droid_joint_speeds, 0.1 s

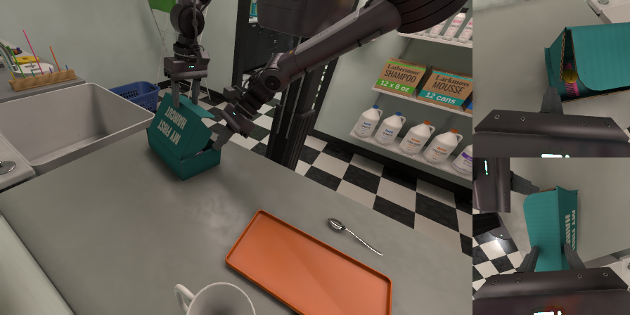R joints 103 8 -121 89 -61 9 81, 493 -16 184, 7 -1 -100, 100 -1 7, 52. L joints 82 39 -131 113 -14 -49 122, 467 109 86, 60 -15 -78, -25 -97 0, 0. Torso joints 937. Base. Camera 817 527 475, -57 -54 -62, -74 67 9

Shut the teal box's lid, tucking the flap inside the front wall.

[-0.12, 0.01, -0.05, 0.05, 0.10, -0.20, 0.04, 0.53, 0.00, 0.00, 0.00, 0.01, -0.01, 0.00, 0.00, 1.00, -0.002, 0.000, 0.000, 0.00]
